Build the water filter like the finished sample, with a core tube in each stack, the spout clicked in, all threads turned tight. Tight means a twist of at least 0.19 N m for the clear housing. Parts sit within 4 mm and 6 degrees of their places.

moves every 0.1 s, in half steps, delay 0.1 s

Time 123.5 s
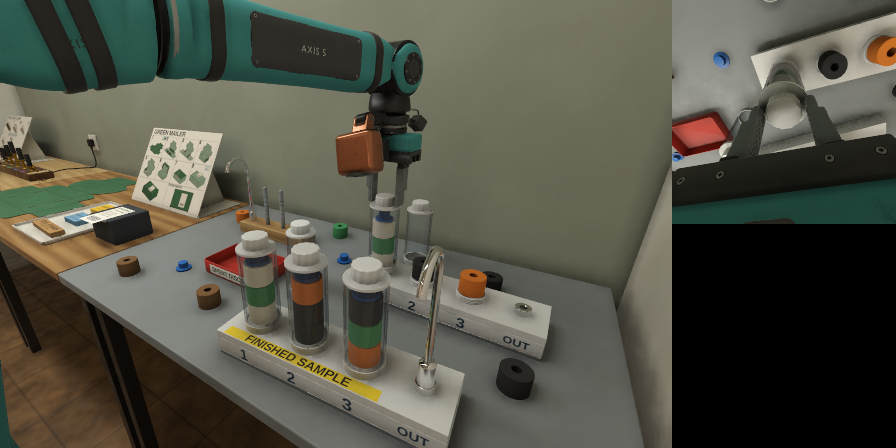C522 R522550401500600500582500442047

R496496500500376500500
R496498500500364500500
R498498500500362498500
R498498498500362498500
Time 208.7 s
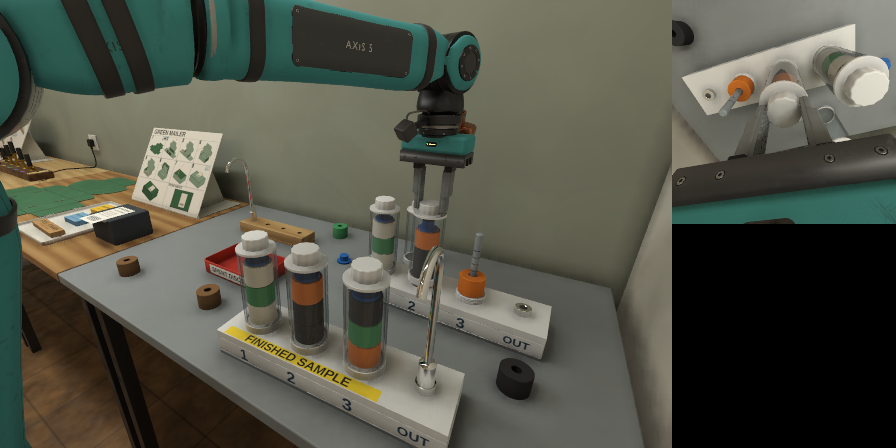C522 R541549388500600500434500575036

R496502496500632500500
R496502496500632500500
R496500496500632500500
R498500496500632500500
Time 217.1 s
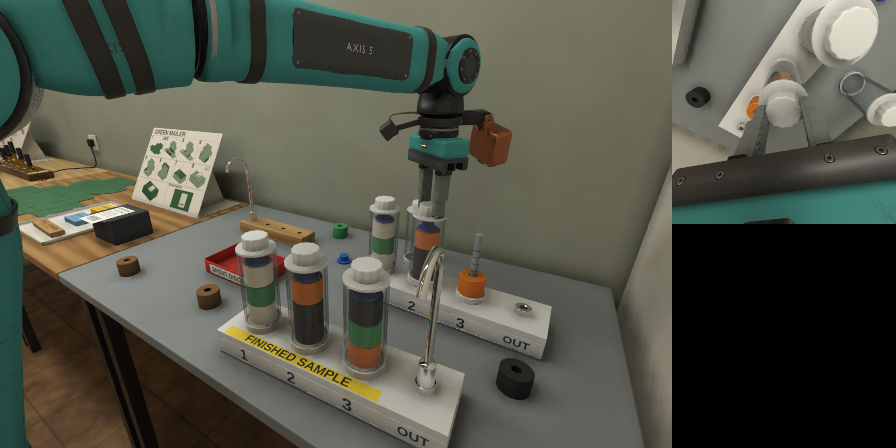C522 R541550388500600500492500600036

R494498497500638500500
R494498497500640500500
R494498499502640500500
R494498499502640500500
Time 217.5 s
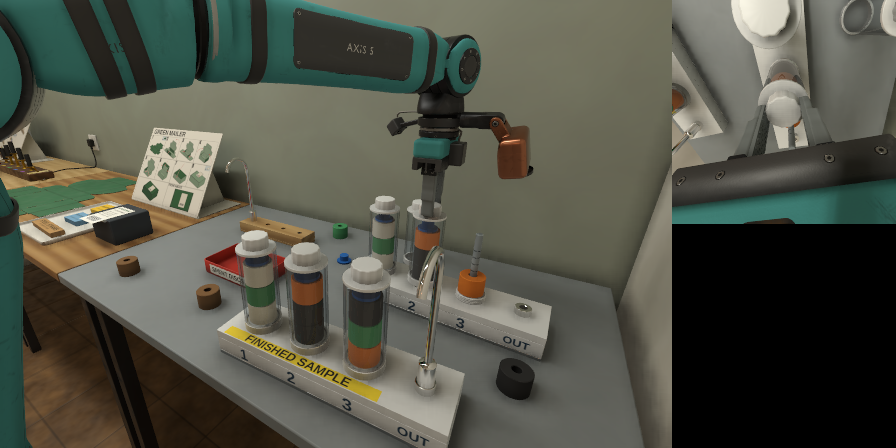C522 R541550388500600500568500573036

R496498500502638500500
R496498500500640500500
R496498500500640500500
R496498500500638500500
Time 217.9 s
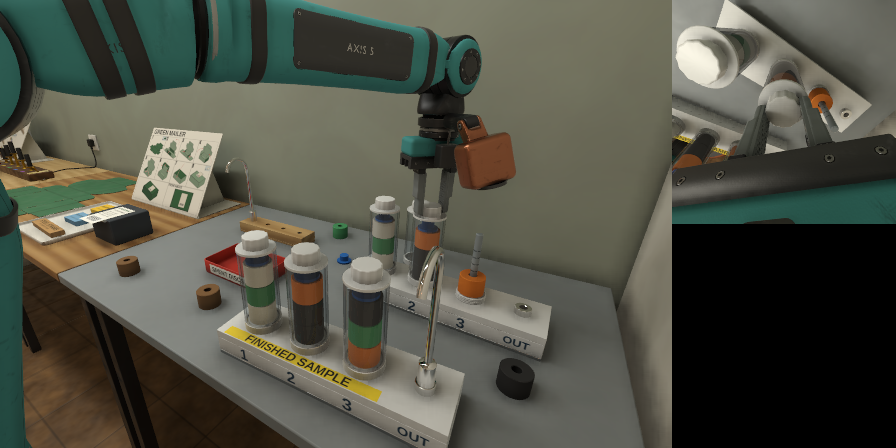C522 R541550388500600500600500498036

R496498500500630500500
R496498500500594500500
R496498500500550500511
R498498500500518500500
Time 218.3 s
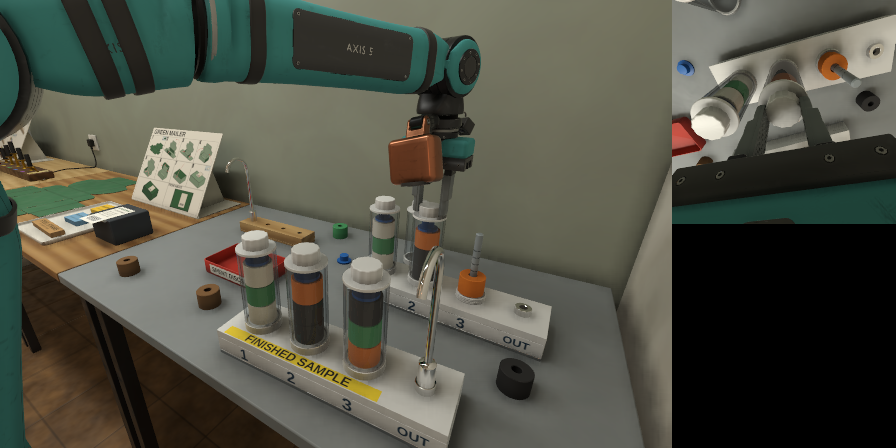C522 R541550388500600500575500434037

hold
hold
hold
hold
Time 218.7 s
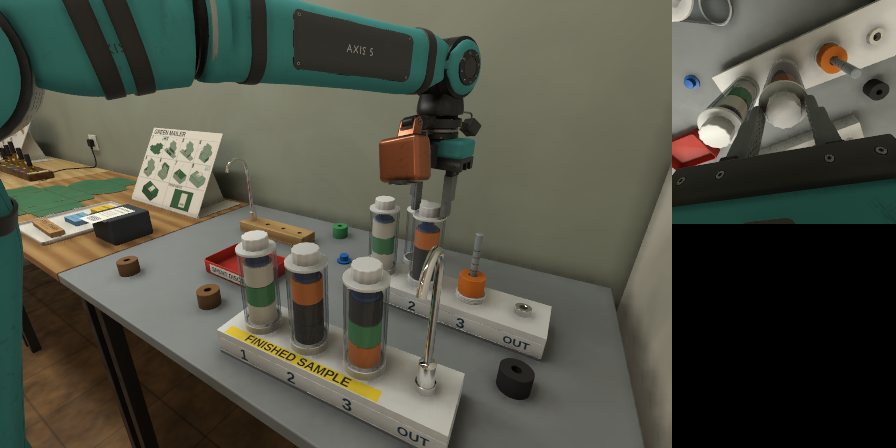C522 R541550388500600500572500431047

R496496498500454500500
R496496498500408500500
R496496498500372500500
R498498500500364498500
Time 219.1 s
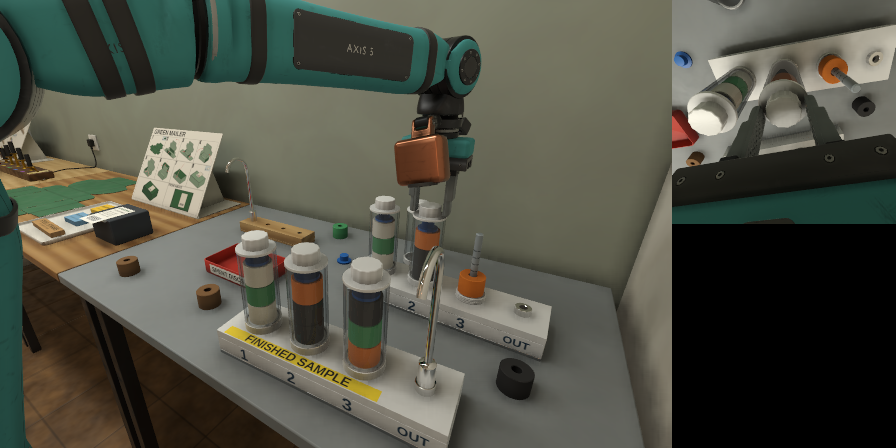C522 R541550388499600500594501466047

R498498500500362498500
R498498500500362498500
R496496500500362500500
R496496500500362500500
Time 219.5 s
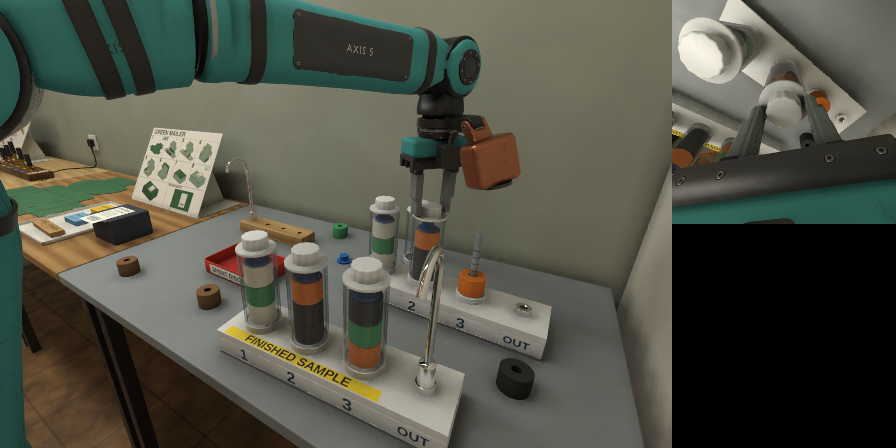C522 R541550388500600500588500547047

R496496500500362500500
R498498498500362498500
R498498498502362498500
R498498498502362500500
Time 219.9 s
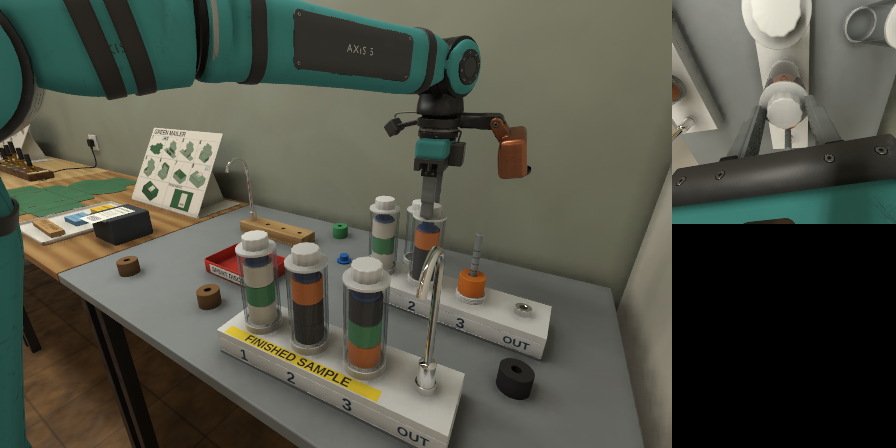C522 R541551388500600500524500597047

R496496500500362500500
R498496500500362500500
R496496500500362498500
R498496498502362500500
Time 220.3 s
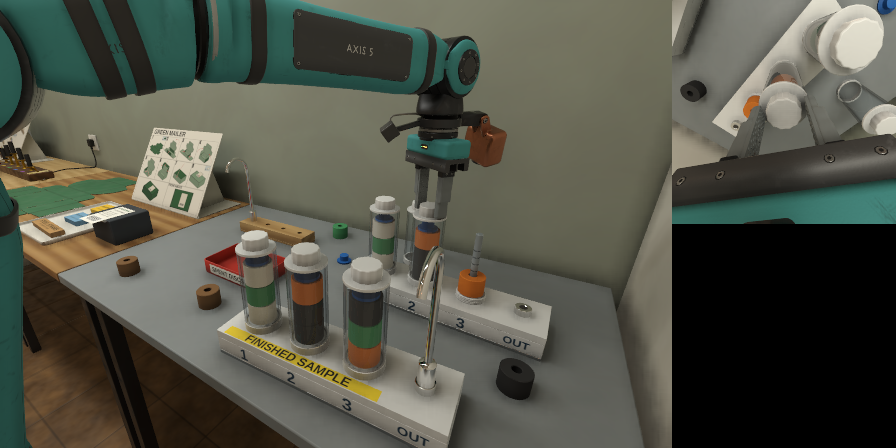C522 R541550388500600500444500583047

R496498498500362500500
R498498500500362500500
R498498500500364500500
R498496500500364500500
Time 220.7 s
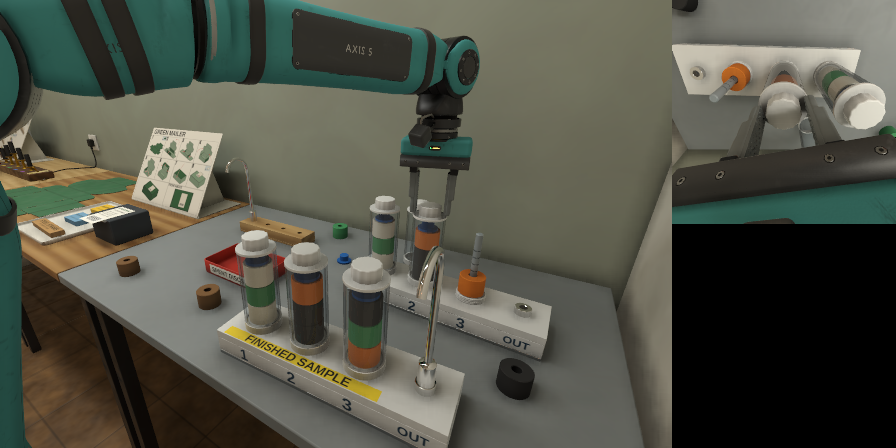C522 R541550388500600500401500515047

R498496498500362500500
R498498498500362500500
R496498500500362502500
R498498500500362502500
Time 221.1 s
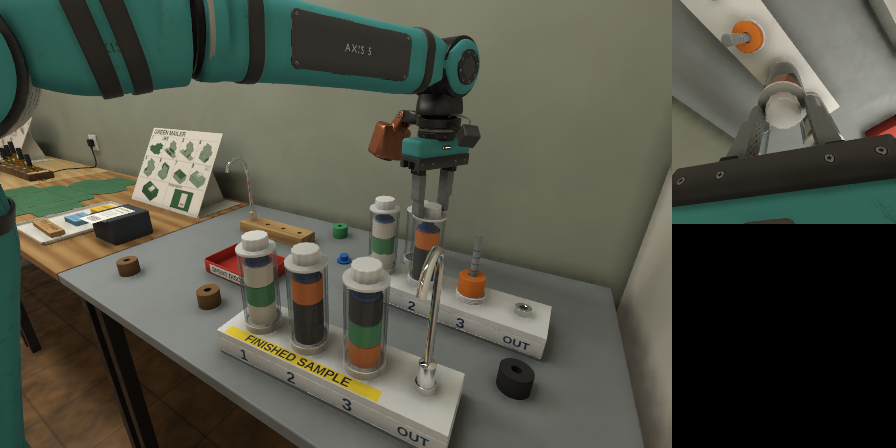C522 R541550388500600500423500437047

R498496500500362500500
R498496498500362500500
R496496498500362500500
R496498500498370500500
